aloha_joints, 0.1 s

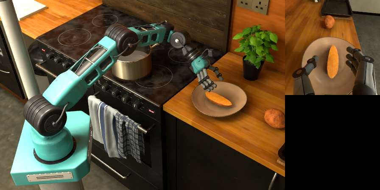R joints -39 63 53 67 30 113, 666 201 100, 57 -56 -60, -64 -76 11, 67, tips 0 -42 122, 19 40 123, 0 40 123, -19 40 123. Camera 370 -972 1049, 0 77 -64, 100 -5 -6
[-0.683, 1.101, 0.930, 1.162, 0.518, 1.966, 0.63, 0.000, -0.042, 0.122, 0.019, 0.040, 0.123, 0.000, 0.040, 0.123, -0.019, 0.040, 0.123]

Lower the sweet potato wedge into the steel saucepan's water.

[-0.683, 1.100, 0.941, 1.156, 0.514, 1.976, 0.57, 0.000, -0.037, 0.122, 0.019, 0.037, 0.123, 0.000, 0.037, 0.123, -0.019, 0.037, 0.123]
